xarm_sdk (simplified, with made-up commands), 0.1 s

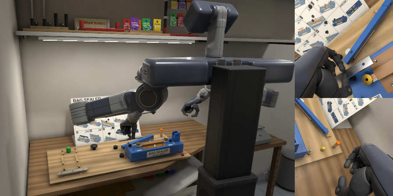R 543 -199 179, 0 0 -100, 71 71 0, 10, tips 17 30 107, 18 65 108, 7 44 74, -10 40 66, -22 39 60. L 451 198 112, -11 5 -99, -98 -15 10, 6, tips 18 -32 107, 19 -60 109, 6 -45 63, -10 -43 56, -22 -42 51. Base. Camera -736 491 657, 92 -30 -25, -30 -95 3
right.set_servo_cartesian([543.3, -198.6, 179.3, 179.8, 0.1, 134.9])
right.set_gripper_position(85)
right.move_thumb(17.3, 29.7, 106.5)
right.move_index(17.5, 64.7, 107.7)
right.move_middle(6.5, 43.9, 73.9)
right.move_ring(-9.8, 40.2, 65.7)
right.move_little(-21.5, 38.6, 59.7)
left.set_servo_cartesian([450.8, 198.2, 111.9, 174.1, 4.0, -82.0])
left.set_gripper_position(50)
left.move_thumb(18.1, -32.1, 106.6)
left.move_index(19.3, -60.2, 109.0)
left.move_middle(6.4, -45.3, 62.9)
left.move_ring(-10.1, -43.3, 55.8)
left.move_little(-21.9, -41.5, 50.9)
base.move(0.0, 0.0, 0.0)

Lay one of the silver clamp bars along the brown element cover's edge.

right.set_servo_cartesian([543.2, -198.7, 179.3, 179.8, 0.1, 134.9])
right.set_gripper_position(89)
right.move_thumb(17.2, 29.1, 106.5)
right.move_index(17.1, 64.5, 107.5)
right.move_middle(6.5, 43.9, 74.1)
right.move_ring(-9.9, 40.2, 65.5)
right.move_little(-21.3, 38.6, 59.7)
left.set_servo_cartesian([458.7, 149.5, 113.3, 173.8, 3.5, -82.0])
left.set_gripper_position(0)
left.move_thumb(17.9, -39.5, 103.2)
left.move_index(20.2, -51.5, 104.5)
left.move_middle(6.4, -44.6, 62.7)
left.move_ring(-10.2, -43.5, 55.6)
left.move_little(-21.2, -40.8, 51.6)
base.move(0.1, 0.0, 0.0)
